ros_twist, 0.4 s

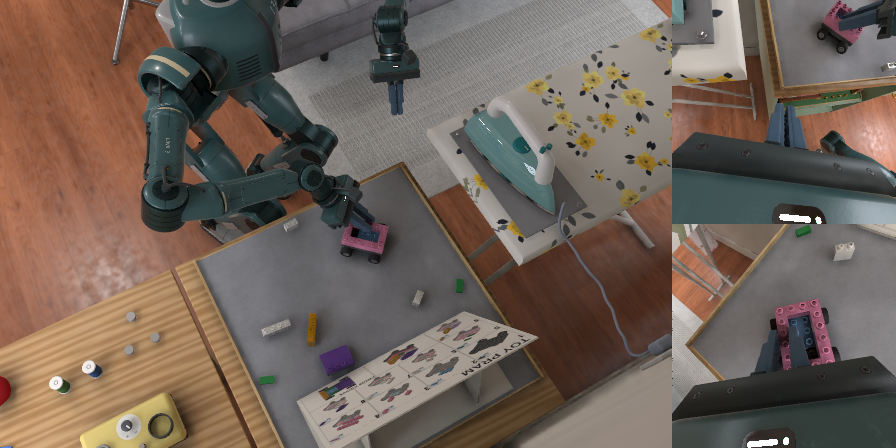R 528 -201 71, 65 19 -74, 27 -96 0, 15. L 452 72 129, 42 -50 -75, -77 -63 -1, 3. Base. Camera 779 -800 1391, -21 38 -90, 86 51 1

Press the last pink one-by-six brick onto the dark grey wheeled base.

right_twist: {linear: {x: -0.002, y: 0.000, z: 0.015}, angular: {x: -0.02, y: 0.00, z: 0.00}}
right_gripper: {position: 0.000}
left_twist: {linear: {x: 0.000, y: 0.000, z: 0.000}, angular: {x: 0.00, y: 0.00, z: 0.00}}
left_gripper: {position: 0.007}
cmd_vel: {linear: {x: 0.000, y: 0.000}, angular: {z: 0.000}}
